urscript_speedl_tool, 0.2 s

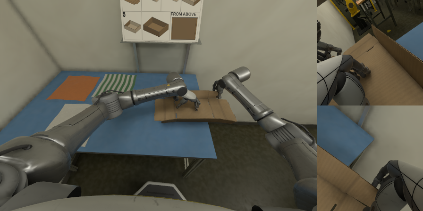R 397 582 584, 0 99 -14, 0 14 99, 27, tips 15 21 122, 17 81 123, 6 47 80, -11 43 72. L 183 594 474, -4 100 1, -100 -4 0, 104, tips 9 10 133, 25 -113 135, 7 -113 135, -11 -113 132. Base. Head 5 50. Camera 1414, 0 77 64, 100 0 0

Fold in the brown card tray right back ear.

speedl(in_tool([-0.025, -0.027, -0.001, 0.02, 0.01, 0.00]), a=5) # right
rq_move(189) # right
set_thumb([0.000, 0.000, 0.000]) # right
set_index([0.000, 0.000, 0.000]) # right
set_middle([0.000, 0.000, 0.000]) # right
set_ring([0.000, 0.000, 0.000]) # right
speedl(in_tool([0.000, 0.000, 0.000, 0.00, 0.00, 0.00]), a=5) # left
rq_move(0) # left
set_thumb([0.000, 0.000, 0.000]) # left
set_index([0.000, 0.000, 0.000]) # left
set_middle([0.000, 0.000, 0.000]) # left
set_ring([0.000, 0.000, 0.000]) # left
set_base([0.000, 0.000, 0.00])
set_head([0.00, 0.00])
